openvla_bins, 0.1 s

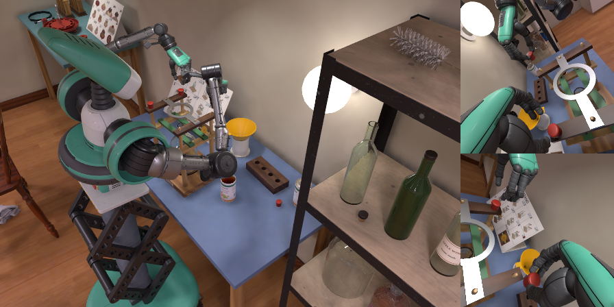R -67 -210 1597, 0 75 66, 12 -65 75, 17, tips 16 30 124, 24 62 125, 6 63 125, -10 43 56, -22 42 51. L -219 -324 1730, -1 75 66, -80 -41 45, 36, tips 15 -21 124, 24 -72 125, 7 -73 125, -10 -40 66, -21 -40 59. Base. Camera 2045, 1 -75 -66

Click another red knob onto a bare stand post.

126 133 134 128 128 128 4 128 128 128 128 128 128 128 128 128 128 128 128 128 128 128 128 128 128 128 128 128 96 128 128 128 128 128 128 128 128 128 128 128 128 128 128 128 128 128 128
